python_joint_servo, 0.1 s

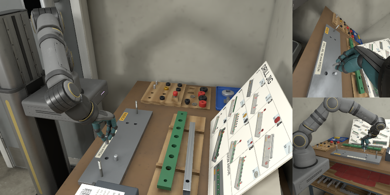R joints 55 38 2 82 33 79 -125, 381 -283 94, 0 1 -100, 50 87 1, 4, tips 12 31 105, 20 50 106, 5 46 105. Torso joints 519. Base. Camera 666 -793 534, -25 84 -48, 96 26 -4
arm.servo_j([0.965, 0.662, 0.038, 1.426, 0.575, 1.384, -2.184])
arm.gripper.move(0.004)
arm.move_thumb(0.012, 0.031, 0.105)
arm.move_index(0.020, 0.050, 0.106)
arm.move_middle(0.005, 0.046, 0.105)
torso.move(0.519)
base.move(0.000, 0.000, 0.000)

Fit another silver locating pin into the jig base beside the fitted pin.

arm.servo_j([0.979, 0.732, 0.031, 1.415, 0.585, 1.318, -2.210])
arm.gripper.move(0.000)
arm.move_thumb(0.012, 0.038, 0.103)
arm.move_index(0.019, 0.045, 0.104)
arm.move_middle(0.005, 0.044, 0.104)
